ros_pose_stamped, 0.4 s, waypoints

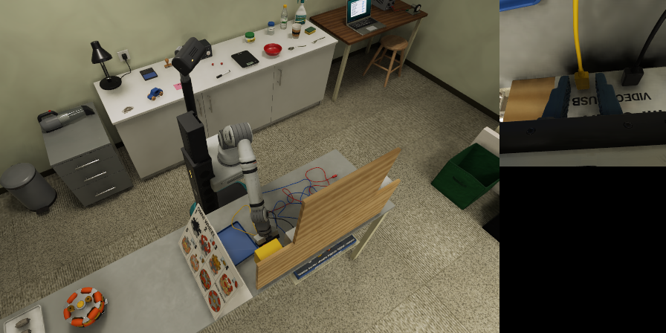R -83 -648 70, -1 -52 -85, 100 -2 1, 30. Base. Camera -477 -1093 1481, 33 53 -78, 85 -53 -1
pose: {position: {x: -0.0829, y: -0.6479, z: 0.0696}, orientation: {x: 0.688, y: 0.673, z: -0.192, w: 0.192}}
gripper: {position: 0.0297}
base: {forward: 0.0000, left: 0.0000, turn_left: 0.000}

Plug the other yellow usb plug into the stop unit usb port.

pose: {position: {x: -0.0819, y: -0.5861, z: 0.1015}, orientation: {x: 0.688, y: 0.673, z: -0.193, w: 0.192}}
